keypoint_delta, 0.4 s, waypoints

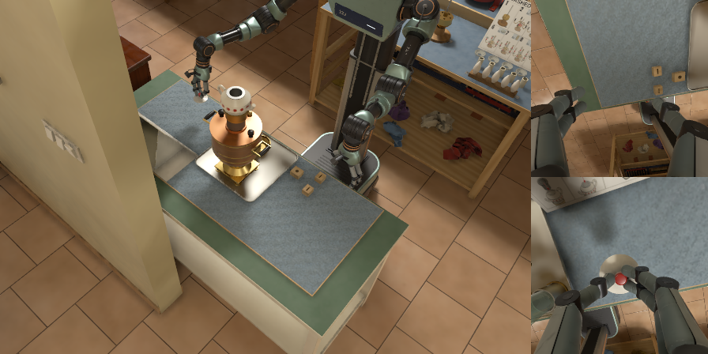R -240 1513 1616, -12 98 -16, -61 5 79, 8, tips 0 -14 145, 12 10 146, -12 12 146. L 328 1352 1053, 0 100 -1, -57 1 82, 92, tips 0 55 145, 12 -55 146, -12 -54 147. Base. Camera 1664, 3 80 61, 100 -4 0

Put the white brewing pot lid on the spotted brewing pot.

R531376418499501505507501492t500505498i500495498m500497498 L501500500501499497496500505t500500500i500500500m500499500
